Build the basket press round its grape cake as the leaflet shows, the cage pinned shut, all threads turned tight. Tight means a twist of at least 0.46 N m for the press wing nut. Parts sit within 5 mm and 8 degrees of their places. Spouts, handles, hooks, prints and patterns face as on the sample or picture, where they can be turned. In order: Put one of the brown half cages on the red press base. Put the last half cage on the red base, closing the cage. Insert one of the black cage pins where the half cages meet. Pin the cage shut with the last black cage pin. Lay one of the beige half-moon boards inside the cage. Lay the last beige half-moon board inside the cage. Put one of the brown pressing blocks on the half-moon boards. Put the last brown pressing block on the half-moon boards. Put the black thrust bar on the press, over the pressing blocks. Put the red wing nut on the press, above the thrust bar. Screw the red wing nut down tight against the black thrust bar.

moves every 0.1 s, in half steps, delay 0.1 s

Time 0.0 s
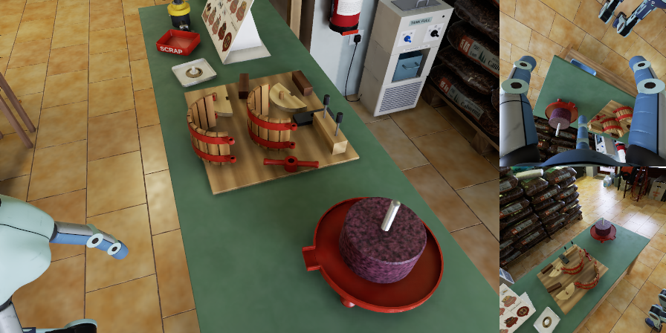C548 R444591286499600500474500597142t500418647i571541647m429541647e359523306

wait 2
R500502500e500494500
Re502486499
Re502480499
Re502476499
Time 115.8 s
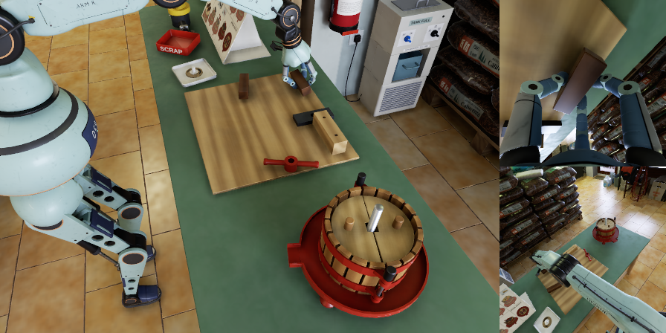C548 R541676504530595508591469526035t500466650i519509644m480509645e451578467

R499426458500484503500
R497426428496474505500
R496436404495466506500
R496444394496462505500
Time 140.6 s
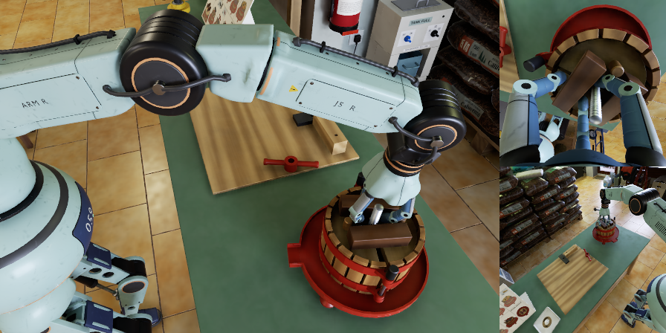C548 R552642348493599511499511401044t500463647i521513647m476514647e473560350

R498494501493494490500i509504498m499500500
R499496498496498495500i501504500
R499498498t500501500i496502502
Rt500501499i494499502
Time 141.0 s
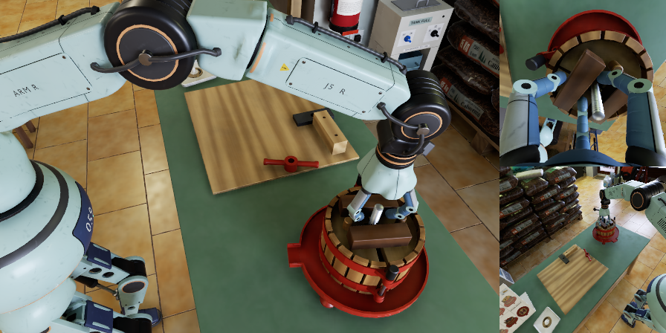C548 R552641348499600506503506400051t500463647i531515644m475514647e470552352

Ri495498502
Rt500504499
Rt500504500
hold
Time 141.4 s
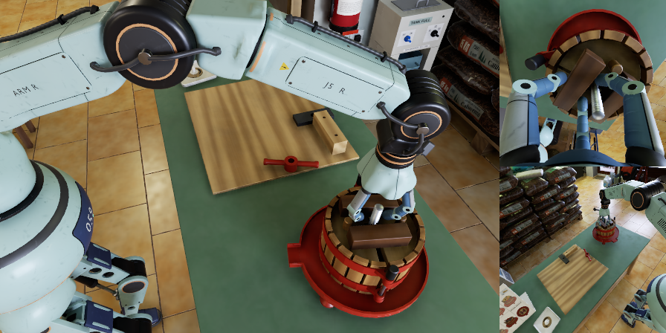C548 R552641348499600505503506400046t500464647i525515647m475514647e470552352

hold
Rt500502500
hold
Rt500502500
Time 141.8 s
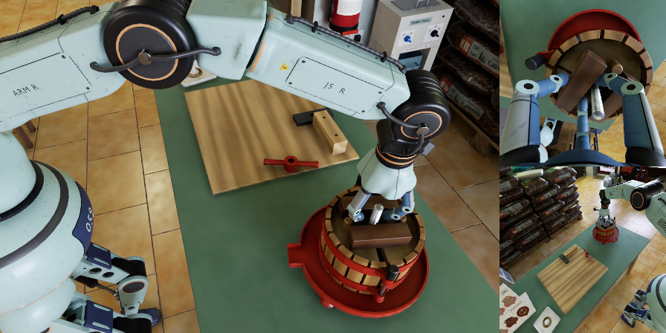C548 R552641348499600506503506400044t500467647i525515647m475514647e470552352

Ri500499499
Rt500502499i500498499
Rt500501499
Ri499497499
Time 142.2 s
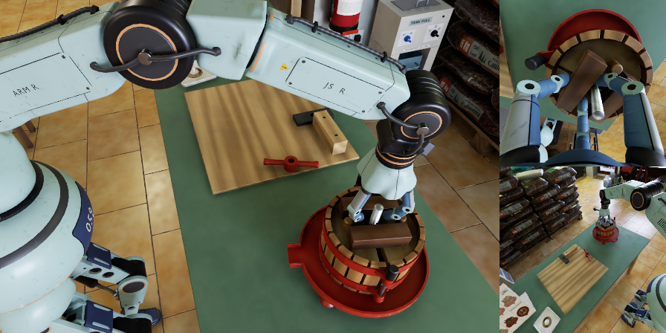C548 R552641348499600506503506400043t500469647i525515646m475514647e470552352

Rt500500499m501500500
Ri498498500
Rt500496500
Rt500493500i498500501
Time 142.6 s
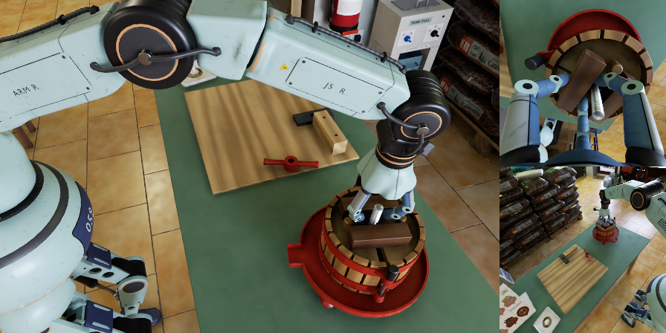C548 R552641348499600505503506400043t500467646i524513646m476515647e470552352

Rt500492500i499501501
Rt500498500i500501500
Ri501501500
hold
hold
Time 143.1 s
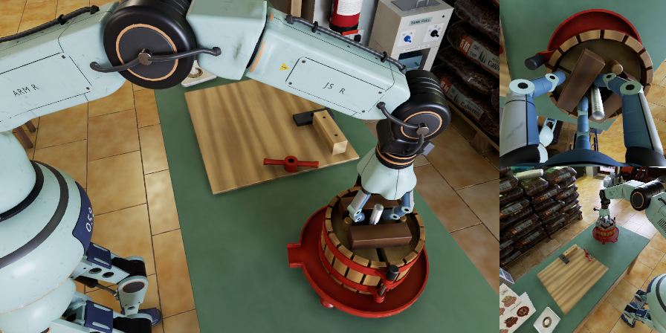C548 R552641348499600506503506400046t500462646i524514647m476514647e470552352

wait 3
R502498499
R500494497
R499482498
R499464498499498498500
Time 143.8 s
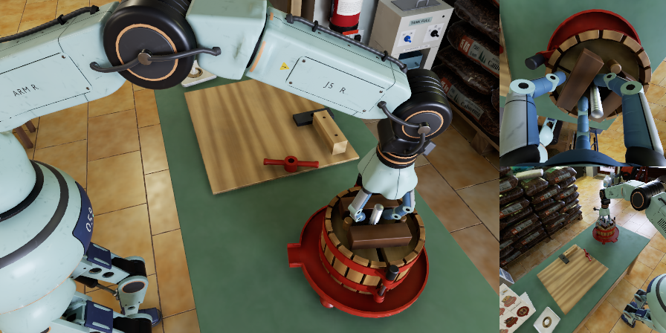C548 R552640348499600506503506400046t500462646i524514647m476514647e470552352

R500438500499494498500
R499424498500486500500
R499442496499464498500
R500470493499442498500
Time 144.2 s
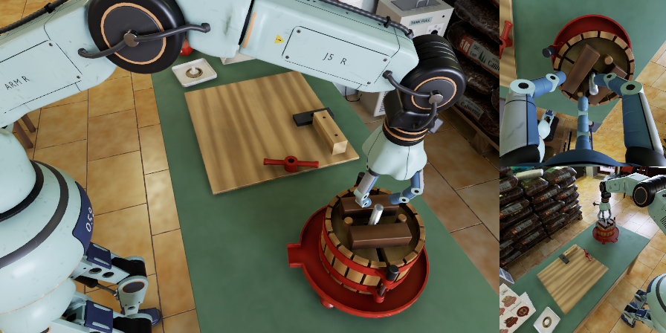C548 R552627347500600505511505401046t500462646i524514647m476514647e468547352

R501486492500434497500
R501492492500432497500
R500496493498432497500
R500498493498432497500
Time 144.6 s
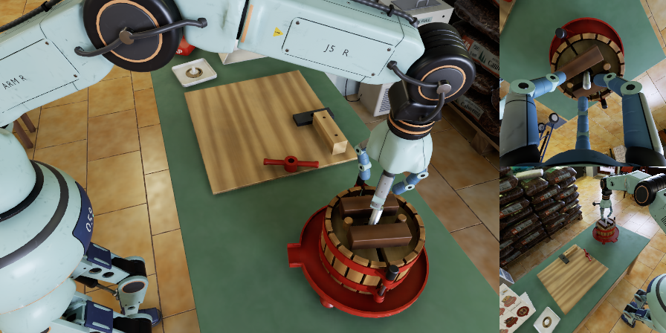C548 R552624346499600505557504418046t500462646i524514647m476514647e467546351

R500498493499432498500
R500498493499432498500
R500498493499432496500
R500498493499434496500
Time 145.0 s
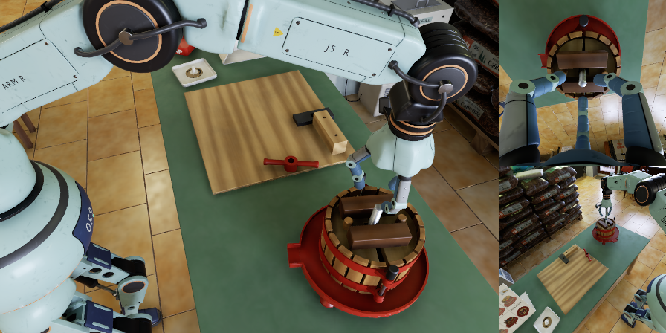C548 R552624344499600503590502457046t500462646i524514647m476514647e467546351

R498500491499432498500
R500502493499432498500
R500500493499432498500
R500500493499432498500
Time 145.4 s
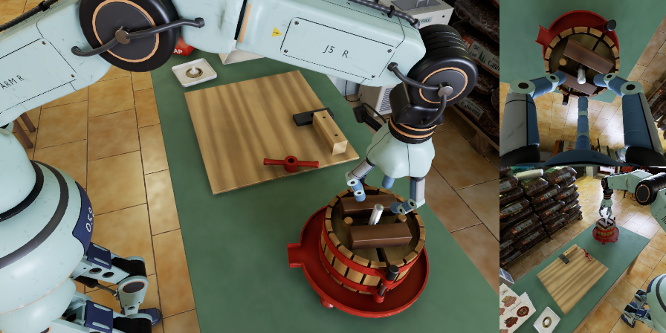C548 R552624342500600503600500507046t500462646i524514647m476514647e467545350

R500502493499432498500
R500502493499432498500
R500502490499432498500
R500504490499432498500
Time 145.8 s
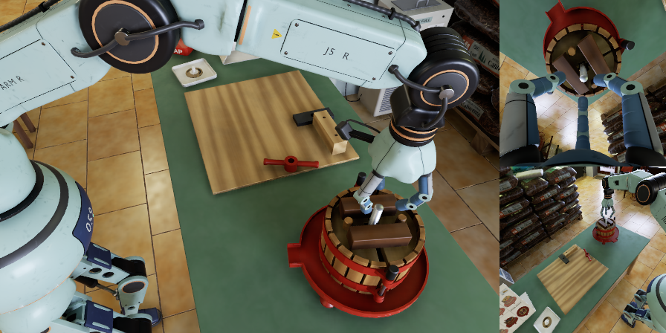C548 R552624341500600502584499555046t500462646i524514647m476514647e467545349

R500506493497432500500
R500508493497432500500
R500510493499432498500
R500512493499432498500
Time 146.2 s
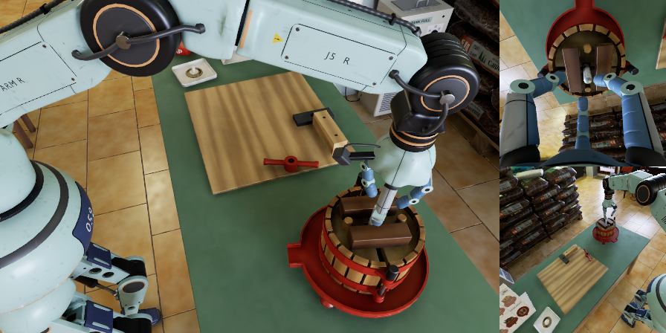C548 R552625339500600501545499589046t500462646i524514647m476514647e467546349

R500518493499436498500
R500526493497442500500
R499534496497462500500
R500534500500482500500
